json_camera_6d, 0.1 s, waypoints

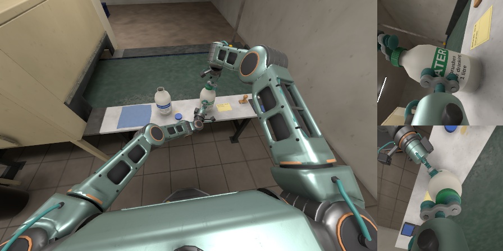R 141 -235 775, -2 54 84, -72 -59 36, 0. L 111 -144 848, 35 -78 52, 2 56 83, 0. Camera 716, 0 -56 -83
{"right": {"position": [0.141, -0.235, 0.775], "rotation": [-0.692, 0.598, -0.404, -0.722, -0.591, 0.360], "gripper": 0.000}, "left": {"position": [0.111, -0.144, 0.848], "rotation": [0.938, 0.279, -0.206, 0.015, 0.560, 0.828], "gripper": 0.000}}

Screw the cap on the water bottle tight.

{"right": {"position": [0.138, -0.224, 0.790], "rotation": [-0.883, 0.388, -0.265, -0.470, -0.734, 0.491], "gripper": 0.000}, "left": {"position": [0.111, -0.143, 0.848], "rotation": [0.938, 0.281, -0.205, 0.012, 0.564, 0.825], "gripper": 0.000}}
